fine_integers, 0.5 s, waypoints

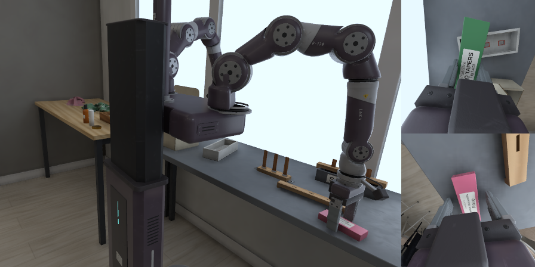R 270 -477 19, 0 0 -100, 99 -10 0, 80. L 480 233 161, 0 -26 -97, -100 0 0, 46. Base. Camera -498 -720 445, 63 73 -26, 77 -64 6
26959,-47720,1864,23315,20989,-2,7992,48031,23325,16096,20827,-20750,2740,4566,0,0,0

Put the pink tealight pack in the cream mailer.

26943,-47777,1843,23331,21004,-12,3882,48036,23319,16136,20822,-20751,2744,4069,0,0,0
